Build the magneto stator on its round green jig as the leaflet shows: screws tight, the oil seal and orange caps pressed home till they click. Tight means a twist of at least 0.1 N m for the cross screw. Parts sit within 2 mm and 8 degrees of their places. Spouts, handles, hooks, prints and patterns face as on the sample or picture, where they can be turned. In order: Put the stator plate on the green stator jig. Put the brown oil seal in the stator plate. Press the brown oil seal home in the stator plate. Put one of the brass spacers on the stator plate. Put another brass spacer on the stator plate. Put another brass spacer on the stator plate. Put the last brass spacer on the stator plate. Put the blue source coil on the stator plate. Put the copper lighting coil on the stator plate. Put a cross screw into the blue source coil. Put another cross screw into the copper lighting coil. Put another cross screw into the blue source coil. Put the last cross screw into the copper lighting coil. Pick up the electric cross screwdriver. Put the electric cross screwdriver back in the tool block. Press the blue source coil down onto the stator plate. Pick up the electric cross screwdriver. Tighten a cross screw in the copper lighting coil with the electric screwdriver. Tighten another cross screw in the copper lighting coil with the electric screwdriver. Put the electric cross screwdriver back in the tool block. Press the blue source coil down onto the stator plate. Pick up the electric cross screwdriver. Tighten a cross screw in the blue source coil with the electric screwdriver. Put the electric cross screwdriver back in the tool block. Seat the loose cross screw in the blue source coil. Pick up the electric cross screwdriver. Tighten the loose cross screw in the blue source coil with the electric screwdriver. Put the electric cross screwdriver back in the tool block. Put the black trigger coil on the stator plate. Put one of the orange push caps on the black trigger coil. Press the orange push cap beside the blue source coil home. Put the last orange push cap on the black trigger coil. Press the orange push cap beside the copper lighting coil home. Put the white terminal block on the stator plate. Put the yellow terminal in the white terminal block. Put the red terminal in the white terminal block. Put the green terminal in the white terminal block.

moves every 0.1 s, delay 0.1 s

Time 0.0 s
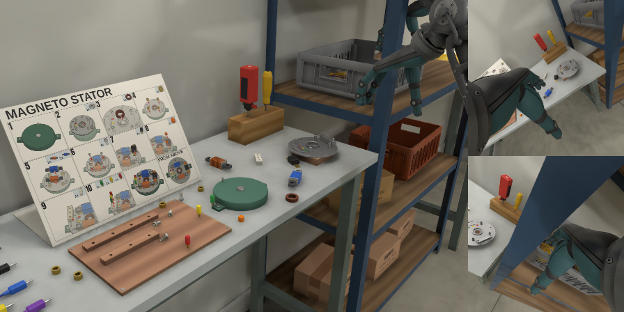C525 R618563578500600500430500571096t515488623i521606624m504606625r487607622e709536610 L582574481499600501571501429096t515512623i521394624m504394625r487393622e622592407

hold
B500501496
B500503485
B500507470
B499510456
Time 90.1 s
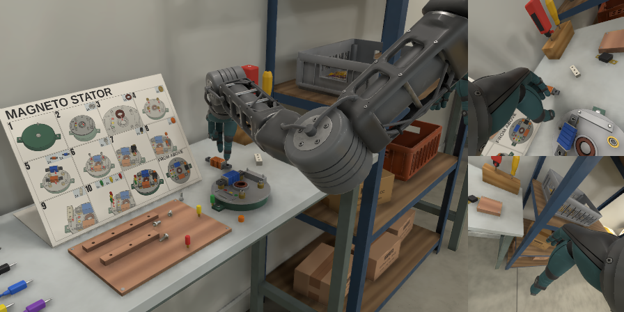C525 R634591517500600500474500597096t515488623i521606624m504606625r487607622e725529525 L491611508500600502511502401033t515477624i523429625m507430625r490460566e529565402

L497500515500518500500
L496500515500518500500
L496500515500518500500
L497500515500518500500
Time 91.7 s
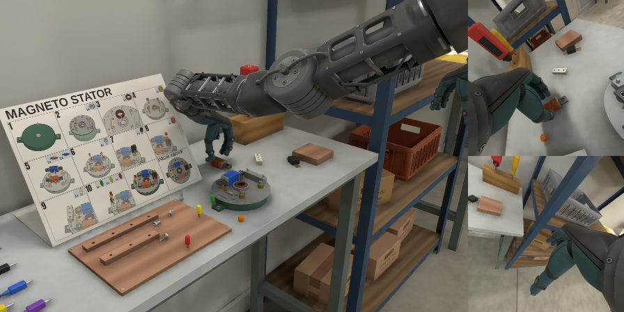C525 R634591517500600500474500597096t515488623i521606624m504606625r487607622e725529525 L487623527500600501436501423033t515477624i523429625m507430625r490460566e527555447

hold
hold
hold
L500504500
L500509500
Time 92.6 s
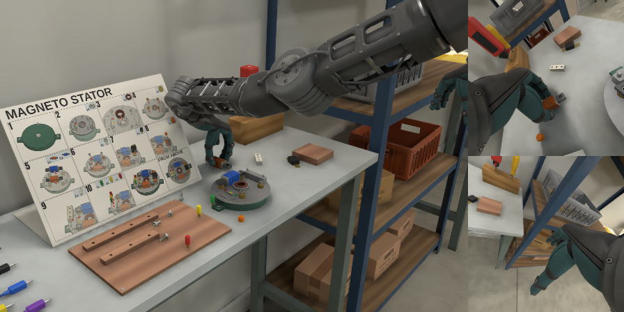C525 R634591517500600500474500597096t515488623i521606624m504606625r487607622e725529525 L487627527500600501436501423033t515477624i523429625m507430625r490460566e529555449

L499500500
hold
hold
Lt500496500i501505500m500505500
hold
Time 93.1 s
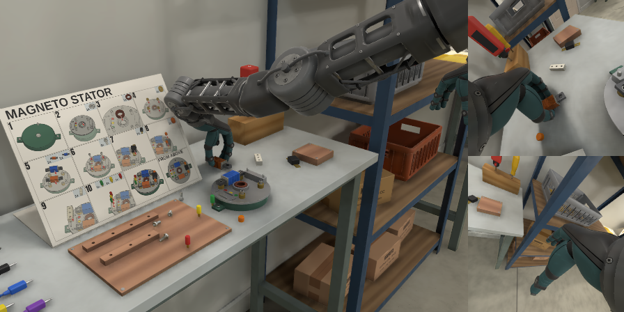C525 R634591517500600500474500597096t515488623i521606624m504606625r487607622e725529525 L487627527500600501436501423032t515477624i523430625m507430625r490460566e529554450

Lt500496500i500505500m500505500
Lt500497500i500505500m500505500
Lt500497500i500505500m500505500
Lt500501500i500506500m500501500
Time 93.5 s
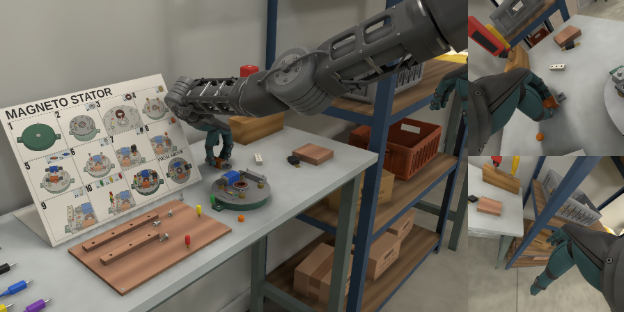C525 R634591517500600500474500597096t515488623i521606624m504606625r487607622e725529525 L487627527500600501436501423022t515473624i524436626m507436626r490460566e529554450

Lt500497499i499501499m500501499
Lt501491498i499502499m499503498r500499498
Lt501486497i499503498m499505498r500500497
Lt501489497r500500497
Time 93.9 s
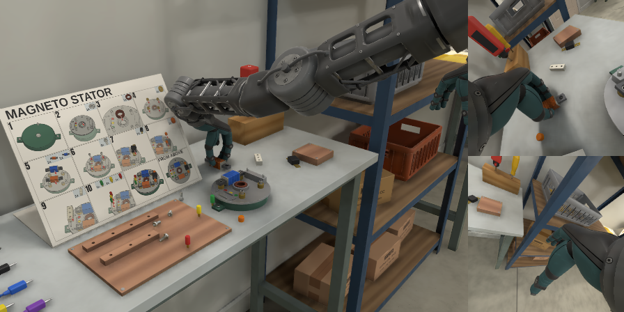C525 R634591517500600500474500597096t515488623i521606624m504606625r487607622e725529525 L487627527500600501436501423020t515472624i524437625m506437625r490460565e529554450

Lt501489497i499506498m500506498r500500497
Lr500500497
Lr500500497
Lr500500497
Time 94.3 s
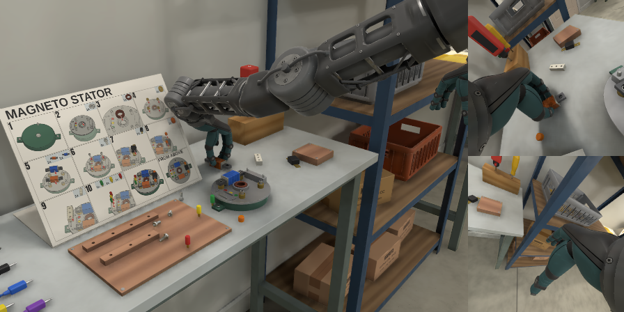C525 R634591517500600500474500597096t515488623i521606624m504606625r487607622e725529525 L487627527500600501436501423020t515472624i523437625m506437625r490460561e529554450

hold
L500500501r500499497
hold
hold
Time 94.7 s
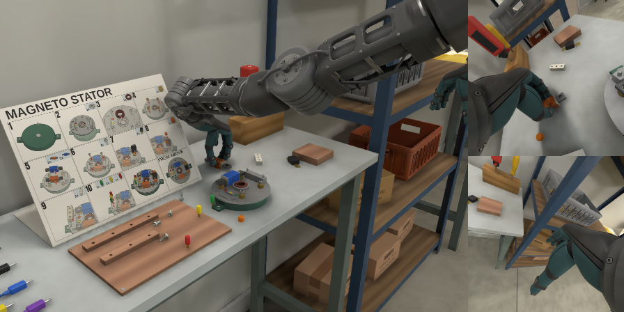C525 R634591517500600500474500597096t515488623i521606624m504606625r487607622e725529525 L487627527500600501436501423020t515472624i523437625m506437625r490459557e529554450

Lr500499499
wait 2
L500488500t500489498r500499499
L501475499500499499500
L501467495500495499500
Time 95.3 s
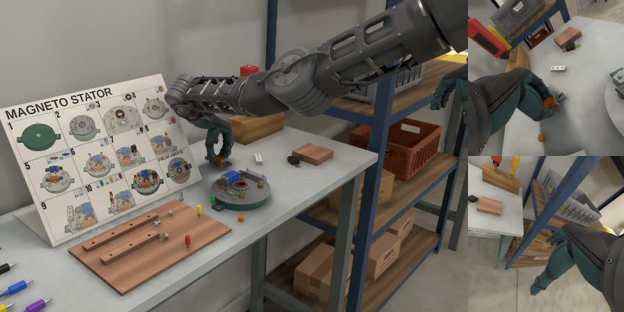C525 R634591517500600500474500597096t515488623i521606624m504606625r487607622e725529525 L487622527500600501437501423020t515472624i523437625m506437625r490457555e527555446

L504467491500491500500
L507474485500487500500
L508482481500483500500e493507449
L509489479500481499500
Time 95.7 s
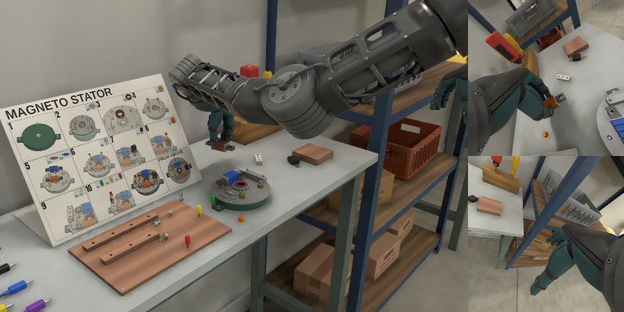C525 R634591517500600500474500597096t515488623i521606624m504606625r487607622e725529525 L489611521500600501452500412020t515472624i523437625m506437625r490457555e524559427

L509494479500481499500
L510498480500481500500
L509499480501481500500
L509499479501481500500
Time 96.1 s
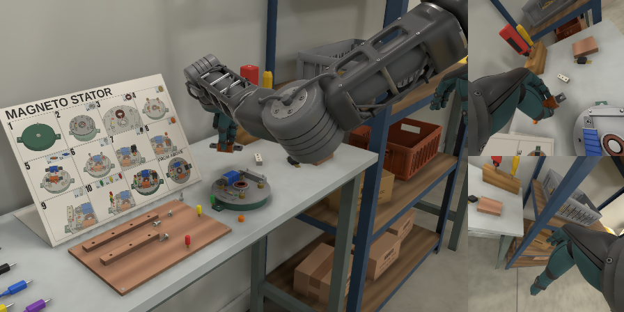C525 R634591517500600500474500597096t515488623i521606624m504606625r487607622e725529525 L493609512500600501478501402020t515472624i523437625m506437625r490457555e524560409

L508499479500481500500
L508500480500481499500
L508500480500481499500
L509500480500481500500e516508475
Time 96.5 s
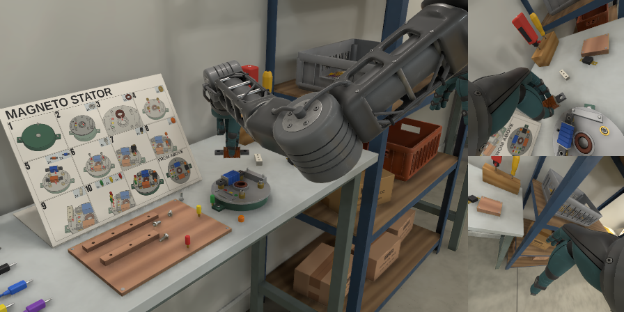C525 R634591517500600500474500597096t515488623i521606624m504606625r487607622e725529525 L496609505500600501502501400020t515472624i523437625m506437625r490457555e526560398

L509499480499481500500
L509500480499481500500
L508499480500481500500
L508499480500481500500
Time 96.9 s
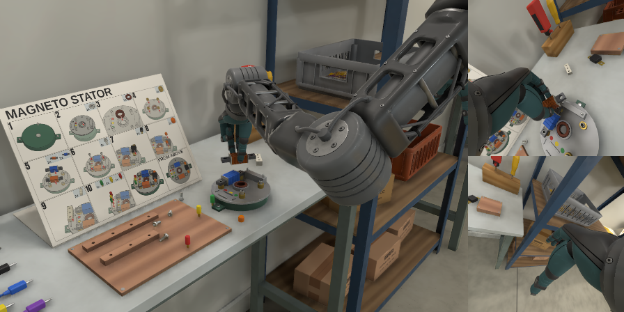C525 R634591517500600500474500597096t515488623i521606624m504606625r487607622e725529525 L500609495500600501533501406020t515472624i523437625m506437625r490457555e536565385

L508500480500481500500
L508499480500482500500
L509500480499482500500
L509503480499481500500
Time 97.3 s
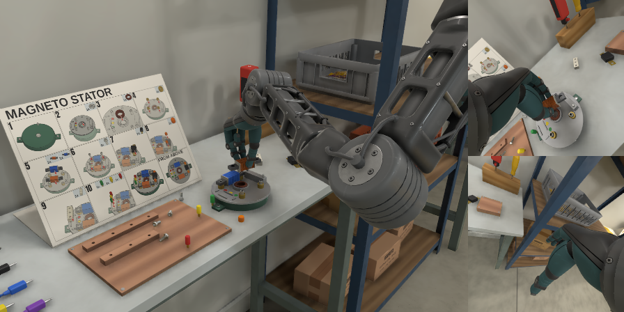C525 R634591517500600500474500597096t515488623i521606624m504606625r487607622e725529525 L503609487500600501555501417020t515472624i523437625m506437625r490457555e543569381

L508508482500482500500
L506516487500487500500
L504520493499493500500
L502514497
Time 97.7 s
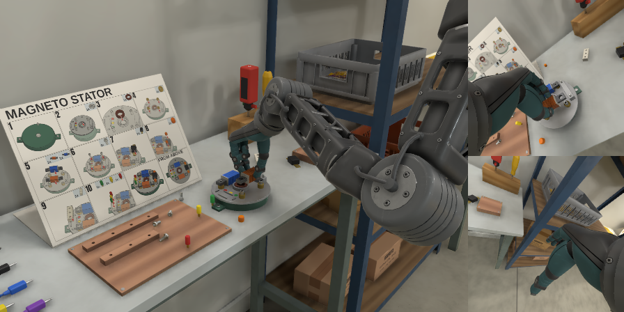C525 R634591517500600500474500597096t515488623i521606624m504606625r487607622e725529525 L506615480500600500573500432020t515472624i523437625m506437625r490457555e555575377

Lt501489497i500505499m500505498
hold
L500500500
hold
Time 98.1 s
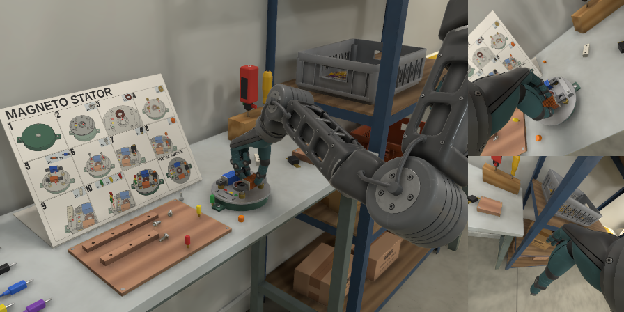C525 R634591517500600500474500597096t515488623i521606624m504606625r487607622e725529525 L507616479500600499573500432020t515472624i524437625m507437625r490457555e556575377

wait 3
L499500501
L499501501500499499500
L500502501
L500503500
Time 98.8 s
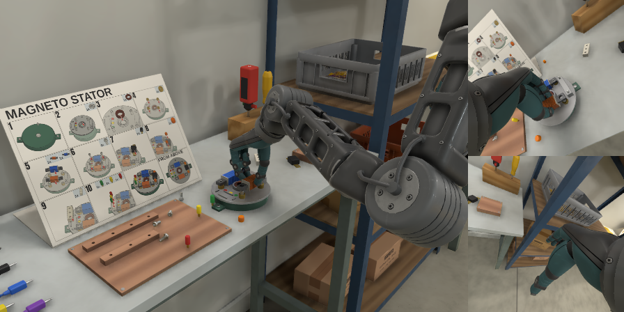C525 R634591517500600500474500597096t515488623i521606624m504606625r487607622e725529525 L507617480501600499574499432020t515472624i524437625m507437625r490457555e556575378

L500504500
L500504500
L500504500
L500504500
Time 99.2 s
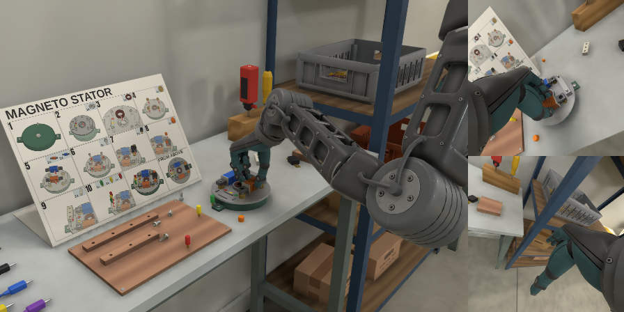C525 R634591517500600500474500597096t515488623i521606624m504606625r487607622e725529525 L507619479501600499574499432020t515472624i524437625m507437625r490457555e556575378

hold
hold
hold
Lt501494498i499503499m500503499
L500500500t501500500i500501500m500501500
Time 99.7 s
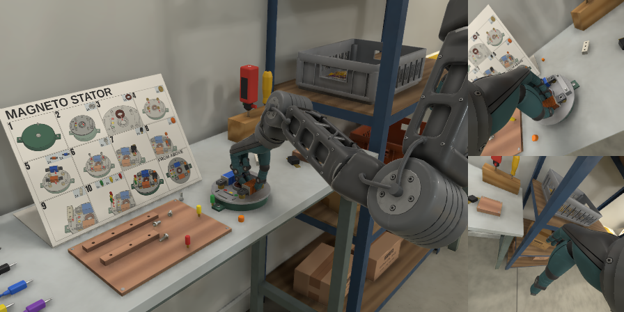C525 R634591517500600500474500597096t515488623i521606624m504606625r487607622e725529525 L507620479501600499574499432020t515472624i524437625m507437625r490457555e557576378

Lt500502500i500498500m500498500
Lt500504500i500495500m500496500
Lm500496500
Lt500502500i500496500m500497500r500500501
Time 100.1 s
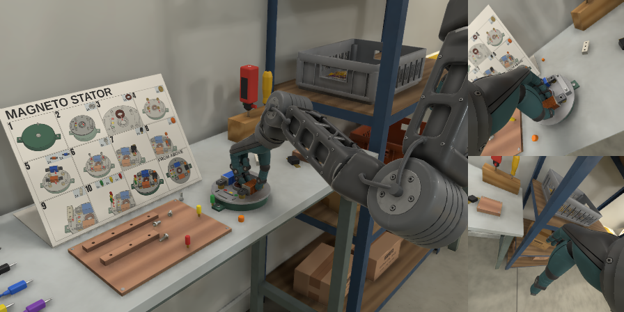C525 R634591517500600500474500597096t515488623i521606624m504606625r487607622e725529525 L507620479501600499574499432026t515475624i524434625m507434625r490457555e557576378

Lt500499500m500498500r500501505
Lt500499500
Lr500501505
Lr500501505
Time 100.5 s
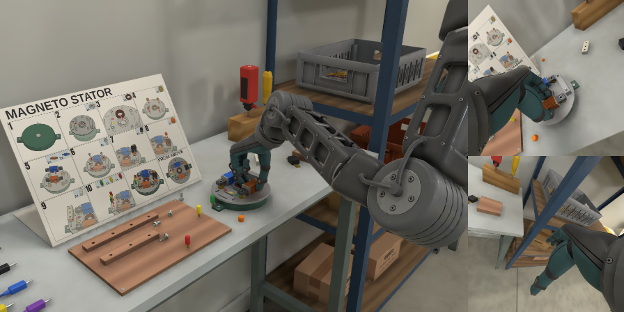C525 R634591517500600500474500597096t515488623i521606624m504606625r487607622e725529525 L507620479501600499574499432029t515475624i524431625m507431625r490458560e557576378

L500497500r500501505
L500490500r500501504
L499486500
L499486500
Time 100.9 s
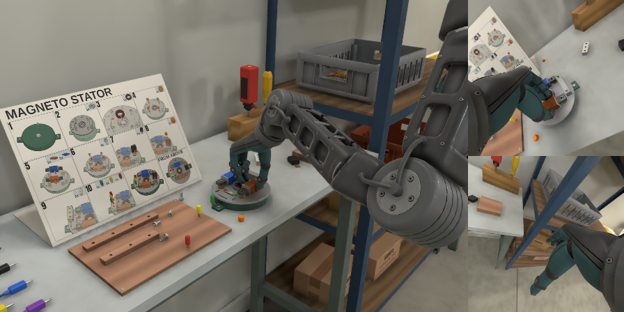C525 R634591517500600500474500597096t515488623i521606624m504606625r487607622e725529525 L507617480501600500574499432029t515475624i524431625m507431625r490460565e556575378

L500490500
hold
hold
hold
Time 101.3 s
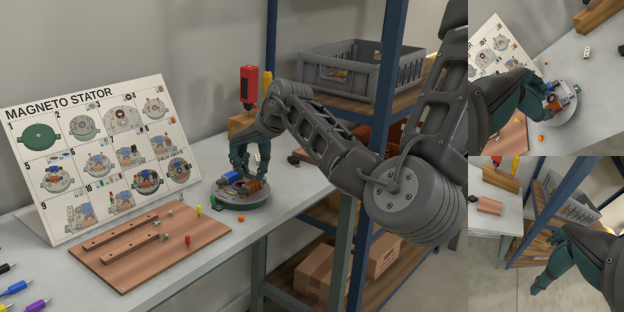C525 R634591517500600500474500597096t515488623i521606624m504606625r487607622e725529525 L507614479501600499574499432029t515475624i524431625m507431625r490460566e555575378

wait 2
Lt500504501i499495501m499504498
Lt500515502i497483502m498517486
Lt500527501i497472501m499524469
Lt500531498i494471497m500518458
Lt500523497i494481496m501508466
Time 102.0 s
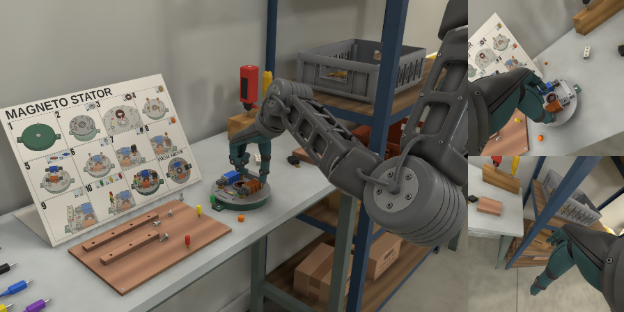C525 R634591517500600500474500597096t515488623i521606624m504606625r487607622e725529525 L507614479501600499574499432050t515495626i521407628m505453602r490460566e555575378

Li495492497m501502484
Lm501501494
Lm500500497
L500499500t500495501i499506501
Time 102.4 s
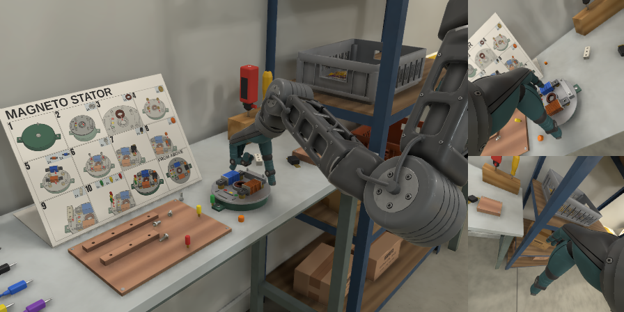C525 R634591517500600500474500597096t515488623i521606624m504606625r487607622e725529525 L507614479501600499574499432071t515512623i516395624m506457576r490460566e555575378

L497496500500499500500t500485501i499511501
L494492500501498500500t500485500i500514501
L493490501501498499500t500488496i500513494
L493491500501498499500t500490490i500513487
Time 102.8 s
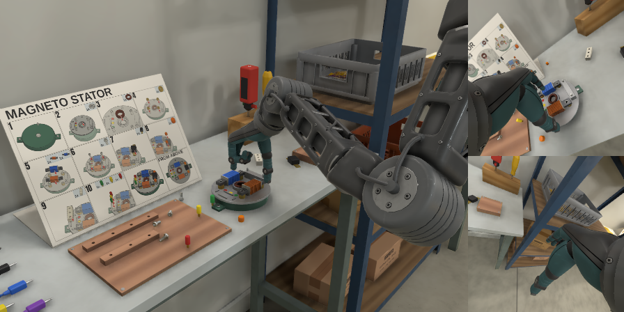C525 R634591517500600500474500597096t515488623i521606624m504606625r487607622e725529525 L505612480501600500575500434050t515497624i515408625m506457575r490460566e554575378

L490493500502496499500t501488484i501511483
L486496500502495499500t501490486i502509488
L483499500503494499500t501488492i502510495
L480499500503493499500t501490497i501510499
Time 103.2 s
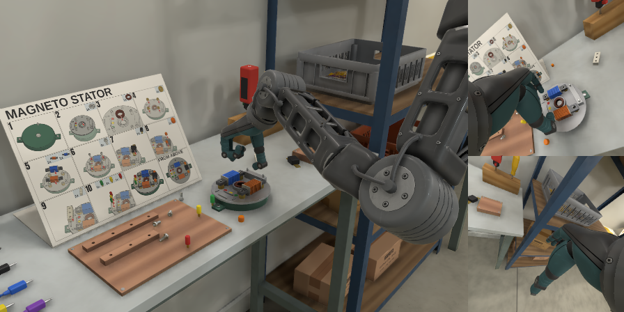C525 R634591517500600500474500597096t515488623i521606624m504606625r487607622e725529525 L500609480503600503579500438028t516484608i516424608m506457575r490460566e554575380

L480500500503493499500t501488499i501512500
L480500500503494499500i501505500
L480500500504493498500i500505500
L480500500504493498500t500497500i500502500
